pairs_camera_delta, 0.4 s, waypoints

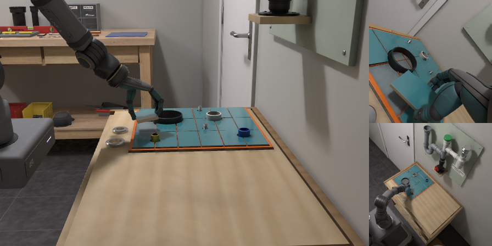R -106 -26 1121, 17 94 28, 96 -22 17, 51, tips 14 6 105, 18 69 105, 4 70 105. Base. Camera 406, 0 -95 -31

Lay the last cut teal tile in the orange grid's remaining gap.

position x=-8 y=-11 z=+51 rotation rx=-0.4 ry=+10.0 rz=+1.9 grip=-14 thumb thumb_x=+1 thumb_y=+17 thumb_z=-1 index index_x=+0 index_y=-10 index_z=-1 middle middle_x=+0 middle_y=-5 middle_z=-1 | base forward=+0 left=+0 turn_left=+0.0
